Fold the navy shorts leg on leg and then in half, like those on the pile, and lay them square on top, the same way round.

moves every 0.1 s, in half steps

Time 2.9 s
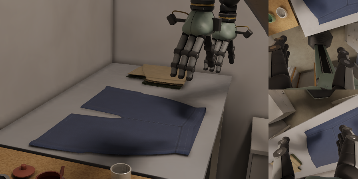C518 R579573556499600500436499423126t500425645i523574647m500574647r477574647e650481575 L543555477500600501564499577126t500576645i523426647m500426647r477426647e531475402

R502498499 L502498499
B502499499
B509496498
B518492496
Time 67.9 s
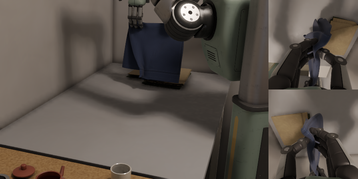C518 R546555644500600500469500405005t500484644i523499645m500507648r477501646e622473627 L504555658500600500531500595004t500517643i523503645m500495647r477500645e492475584

hold
hold
hold
R503498497 L503498497
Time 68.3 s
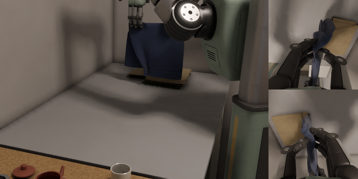C518 R546555645500600500469500405005t500484644i523499645m500507648r477501646e622473627 L504555658500600500531500595005t500517643i523503645m500495647r477500645e492475584

hold
hold
hold
hold
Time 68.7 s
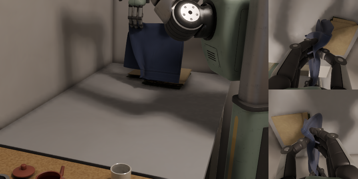C518 R546555645500600500469500405005t500484644i523499645m500507648r477501646e621473627 L504555658500600500531500595004t500517643i523503645m500495647r477500645e492475584

hold
hold
hold
hold
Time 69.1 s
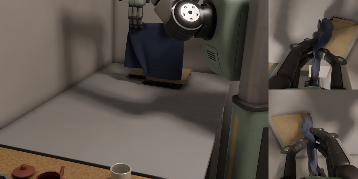C518 R546555645500600500469500405005t500484644i523499645m500507648r477501646e621473627 L504555658500600500531500595005t500517643i523503645m500495647r477500645e492475584

hold
hold
hold
hold
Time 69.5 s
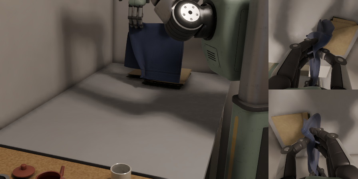C518 R546555645500600500469500405005t500484644i523499645m500507648r477501646e621473627 L504555658500600500531500595004t500517643i523503645m500495647r477500645e492475584

hold
hold
hold
hold
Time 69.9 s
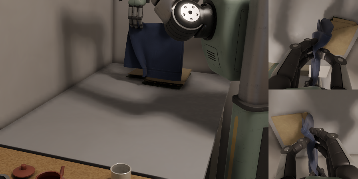C518 R546555645500600500469500405005t500484644i523499645m500507648r477501646e621473627 L504555658500600500531500595005t500517643i523503645m500495647r477500645e492475584

hold
hold
hold
hold
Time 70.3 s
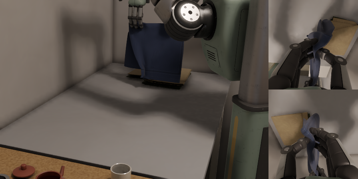C518 R546555645500600500469500405005t500484644i523499645m500507648r477501646e622473627 L504555658500600500531500595005t500517643i523503645m500495647r477500645e492475584

hold
hold
hold
hold
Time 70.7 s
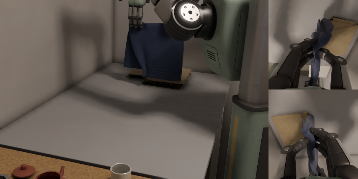C518 R546555645500600500469500405005t500484644i523499645m500507648r477501646e622473627 L504555658500600500531500595005t500517643i523503645m500495647r477500645e492475584

hold
hold
hold
hold
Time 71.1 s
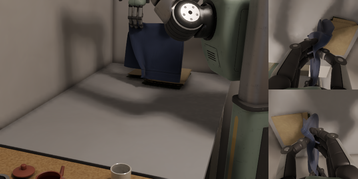C518 R546555645500600500469500405005t500484644i523499645m500507648r477501646e622473627 L504555658500600500531500595005t500517643i523503645m500495647r477500645e492475584

hold
hold
hold
hold
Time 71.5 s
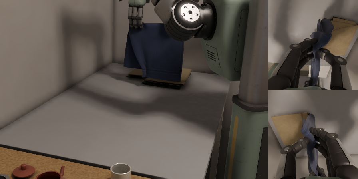C518 R546555645500600500469500405005t500484644i523499645m500507648r477501646e622473627 L504555658500600500531500595005t500517643i523503645m500495647r477500645e492475584

hold
hold
hold
hold
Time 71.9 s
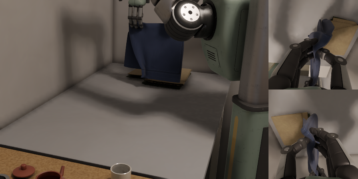C518 R546555645500600500469500405005t500484644i523499645m500507648r477501646e621473627 L504555658500600500531500595005t500517643i523503645m500495647r477500645e492475584

hold
hold
hold
hold
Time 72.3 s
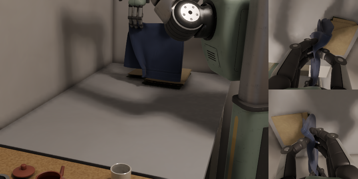C518 R546555645500600500469500405005t500484644i523499645m500507648r477501646e622473627 L504555658500600500531500595005t500517643i523503645m500495647r477500645e492475584

hold
hold
hold
hold
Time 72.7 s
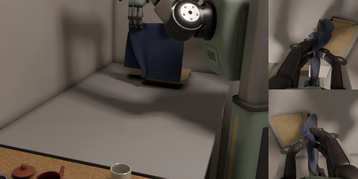C518 R546555645500600500469500405005t500484644i523499645m500507648r477501646e622473627 L504555658500600500531500595005t500517643i523503645m500495647r477500645e492475584

hold
hold
hold
hold
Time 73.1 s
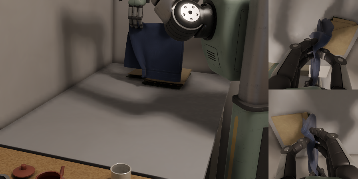C518 R546555645500600500469500405005t500484644i523499645m500507648r477501646e622473627 L504555658500600500531500595005t500517643i523503645m500495647r477500645e492475584

hold
hold
hold
hold
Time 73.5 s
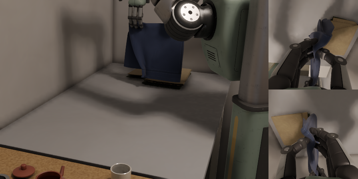C518 R546555645500600500469500405005t500484644i523499645m500507648r477501646e622473627 L504555658500600500531500595005t500517643i523503645m500495647r477500645e492475584

hold
hold
hold
hold
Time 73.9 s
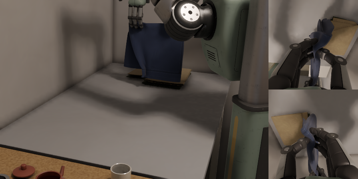C518 R546555645500600500469500405005t500484644i523499645m500507648r477501646e622473627 L504555658500600500531500595005t500517643i523503645m500495647r477500645e492475584

hold
hold
hold
hold
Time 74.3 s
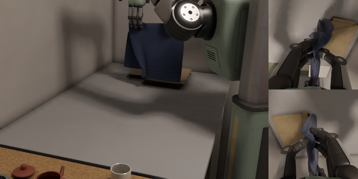C518 R546555645500600500469500405005t500484644i523499645m500507648r477501646e621473627 L504555658500600500531500595005t500517643i523503645m500495647r477500645e492475584

hold
hold
hold
hold
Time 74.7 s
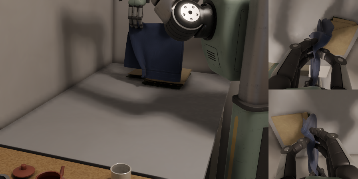C518 R546555645500600500469500405005t500484644i523499645m500507648r477501646e622473627 L504555658500600500531500595005t500517643i523503645m500495647r477500645e492475584

hold
hold
hold
hold
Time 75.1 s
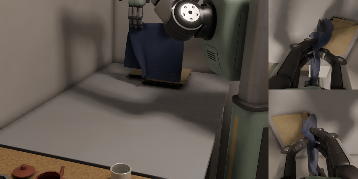C518 R546555645500600500469500405005t500484644i523499645m500507648r477501646e622473627 L504555658500600500531500595005t500517643i523503645m500495647r477500645e492475584

hold
hold
hold
hold
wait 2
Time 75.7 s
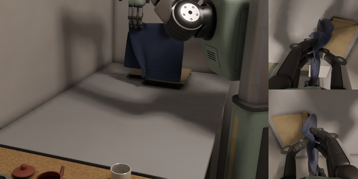C518 R546555645500600500469500405005t500484644i523499645m500507648r477501646e622473627 L504555658500600500531500595005t500517643i523503645m500495647r477500645e492475584

hold
hold
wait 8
R502504494500502500500 L501502496500498500500
R498510491500506500500 L500508492500494500500
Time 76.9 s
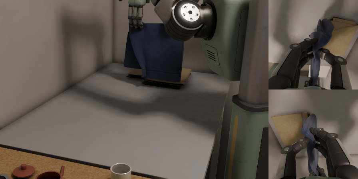C518 R546556644500600500468500405005t500484644i523499645m500507648r477501646e621474627 L504556658500600500530500595005t500517643i523503645m500495647r477500645e492475584

R497512489500508500500 L499512489500492500500
R497514487500508500500 L499514487500492500500
R499516489500508500500 L499516487500490500500
R500518492500510500500 L499516489502490501500
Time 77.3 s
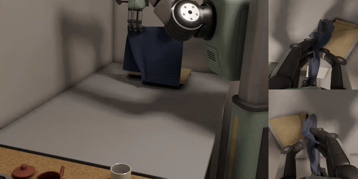C518 R545559642500600500463500407005t500484644i523499645m500507648r477501646e620476629 L503559656500600500524500597005t500517643i523503645m500495647r477500645e489477583

R500520492502510501500 L500518492502490501500
R502522494502510501500 L499520496500490500500
R502522499500510500500 L501522498500490500500
R505524505500508500500 L503524503500490500500
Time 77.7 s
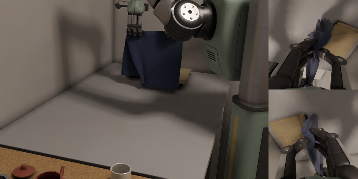C518 R544564642500600500456500410005t500484644i523499645m500507648r477501646e619478631 L503564655500600500517500599004t500517643i523503645m500495647r477500645e486480583

R509526511500508500500 L506524510502488501500
R512526518500508500500 L506524516502488501500
R513524522500508500500 L508524523502492501500
R513522527500508500500 L510522525502494501500
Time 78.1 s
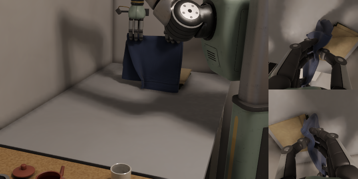C518 R545570645500600500452500412005t500484644i523499645m500507648r477502646e619482635 L504570658500600501509499600004t500517643i523503645m500495647r477499645e486483586

R515518529 L510518525502496501500r500511494
R515514527 L509512527504498499500
R515510529 L510510530
R516508531502502501500 L512508532
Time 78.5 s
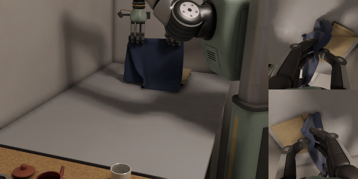C518 R547574652500600500450500413005t500484644i523499645m500507648r477502646e620484638 L506574665501600502508498600004t500517643i523503645m500495647r477499645e487485591

R518508534 L512506532502498501500
R518506534502500499500 L511506534504498499500
R516504531502500499500 L511506534
R515504529 L510504532504500499500e512520530
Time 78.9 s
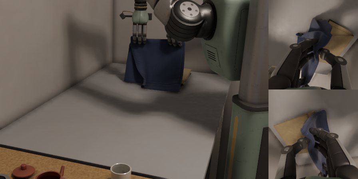C518 R550576659501600501450501413005t500484644i523499645m500507648r477502646e621485639 L508576672502600504507496600004t500517643i523503645m500495647r477499645e491487597

R517506530 L510502530e511520528
R517504530502502501500 L511504528
R515502529 L511502526504500501500
R516502525502500499500 L510502524
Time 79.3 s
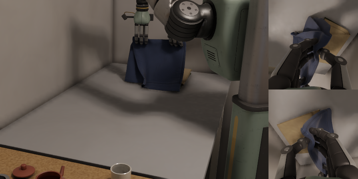C518 R552577666500600502450502413005t500484644i523499645m500507648r477502646e622487640 L510577678502600506508494600004t500517643i523503645m500495647r477499645e493490602

R514502523 L508502523
R513502522 L506502522502498499500
R511500520502502501500 L507500521504498499500
R512500518 L506500516
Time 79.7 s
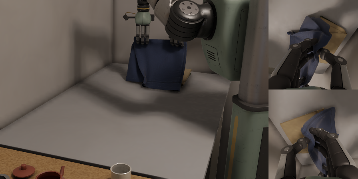C518 R553578670501600503450503413005t500484644i523499645m500507648r477502646e622487641 L512578683503600507507493599004t500517643i523503645m500495647r477499645e496492605

R511500513e496500499 L507498512502500501500
R509500511 L505498512
R509498507
hold
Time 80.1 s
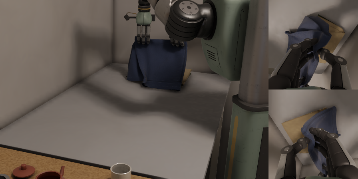C518 R554579673501600503450503413005t500484644i523499645m500507648r477502646e622487641 L513579686502600508507492599004t500517643i523503645m500495647r477499645e497492607

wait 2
L500496500
hold
R507498504 L501498502502500501500
R509500511502502499500 L504502509504500499500
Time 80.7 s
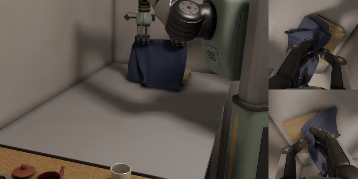C518 R554579673501600503450503413005t500484644i523499645m500507648r477502646e622487641 L513579686502600508507492599004t500517643i523503645m500495647r477499645e497492607

R512504518504500499500 L506506516504500499500
R513508522504500499500 L507510521504502499500
R513512527502500499500 L510510524506502500500e505526520
R513514528502498499500 L511512526506502500500e504530522
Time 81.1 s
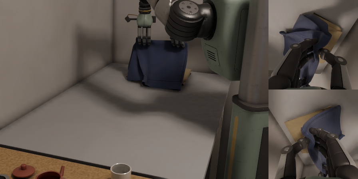C518 R556581678502600505451505413005t500484644i523499645m500507648r477502646e622489642 L514581691503599512508488599004t500517643i523503645m500495647r477499645e498495609

R514516531504498499500 L509516527506502500500
R516518531504498499500 L512520532507504498500
R516522531504498499500 L514522531507504498500
R516524533504496499500 L512526532509502498500
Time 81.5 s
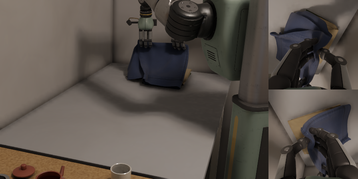C518 R558586685502600507453508412005t500484644i523499645m500507648r477502646e621492644 L516586698505599515511484598004t500517643i523503645m500495647r477499645e499500613

R517528536504496499500 L512528532509502498500
R516532533504496499500e495534517 L512532530509504498500
R516534531504498499500e495538519 L514532531508504500500
R514534531504498499500e493538517 L512534530508504500500
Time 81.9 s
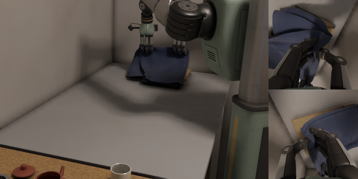C518 R560593692503599510455510411005t500484644i523499645m500507648r477502646e621498647 L519593705506598521513478597004t500517643i523503645m500495647r477499645e501506617

R514534531505496497500e493542517 L513534528509504498500
R513534528505496497500e493544517 L511534528509504498500
R513532528504496499500e497544518 L511532526509504498500
R513530527504496499500e498540514 L511530526509502498500
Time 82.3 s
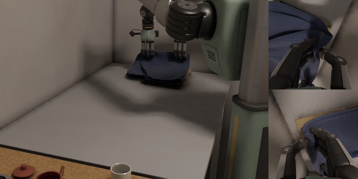C518 R563601699504599513458513410005t500484644i523499645m500507648r477502646e620506650 L521601712508596526516473595004t500517643i523503645m500495647r477500645e503512620

R512528524 L512528524507502498500
R511526522502498499500 L511526522506504500500
R509524519502496499500e494532507 L509524519506504500500
R510520517e495536509 L508522515506502500500
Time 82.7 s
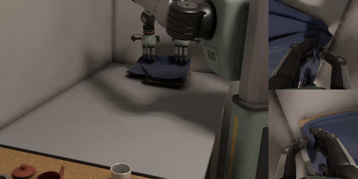C518 R565607705505599514461515409005t500484644i523499645m500507648r477501646e620512652 L523608717510595530518469593005t500517643i523503645m500495647r477500644e505517623

R510518515502498501500 L506516514506502500500r500510495
R508516510 L507514512
R506510508502498499500 L504510507
L504504501502500501500
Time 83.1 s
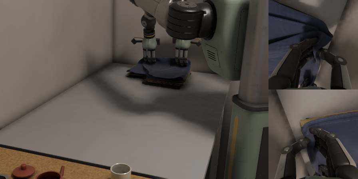C518 R566611708505599515462516409005t500484644i523499645m500507648r477501646e619516653 L524611720510594532519466592005t500517643i523503645m500495647r477500644e507520624

R502498499502500501500
hold
Lt500477489
hold
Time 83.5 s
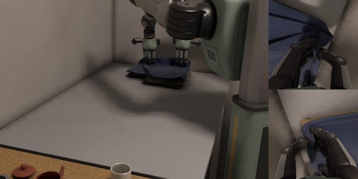C518 R566611708505599516463516409005t500484644i523499645m500507648r477501646e620516653 L524611720510594533519466592005t500517643i523503645m500495647r477501644e507520624

R504500499 L502498501500502500500
R504504499500498500500 L502500501
R506506502 L506504502500504500500
R507508504500498500500 L507506504502504501500
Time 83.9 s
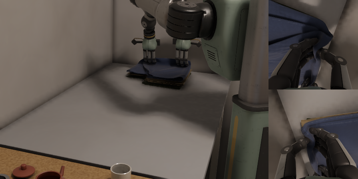C518 R566612708505599515464516408005t500484644i523499645m500507648r477501646e620516653 L524612721511594533521466592005t500517643i523503645m500495647r477501644e507521624

R509508505502496499500 L507508506502504501500
R509508505502496499500e501520504 L507508506501504502500
R509508505502496501500e500522506 L507508506499504502500
R509508505500496500500 L507508506499504502500e518526511
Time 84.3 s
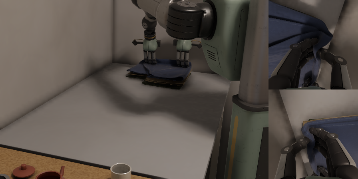C518 R567614710505599517467517407005t500484644i523499645m500507648r477501646e621519655 L525613723510594533524466591005t500517643i523503645m500495647r477501644e510523626

R508506502
hold
L502506499
hold
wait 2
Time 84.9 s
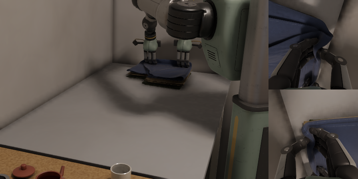C518 R568614710504599516467517407005t500484644i523499645m500507648r477501646e621519655 L525614723510594533524466591004t500517643i523503645m500495646r477501644e510524626

R502500499500500500500 L502500499
hold
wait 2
L502500499
R502498499 L502498499
